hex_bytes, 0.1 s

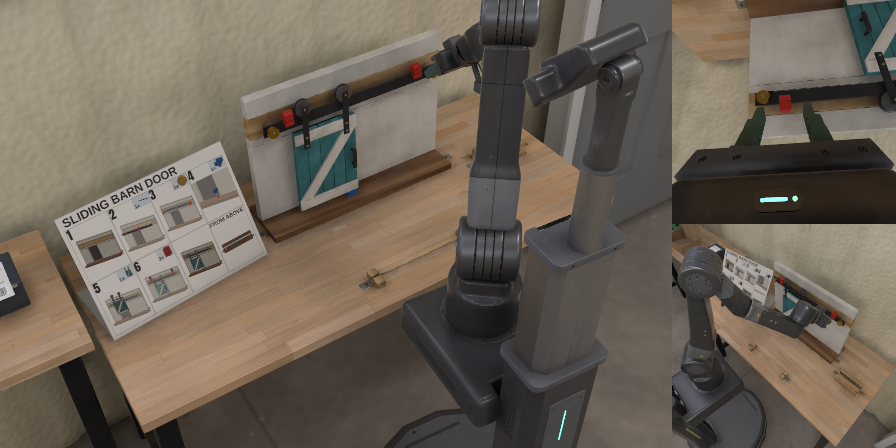R 197 1063 1692, -36 71 61, -86 0 -51, 50. Base. Camera 1430, -3 67 74, 100 4 0

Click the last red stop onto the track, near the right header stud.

8457F87A28008008008C6800800800
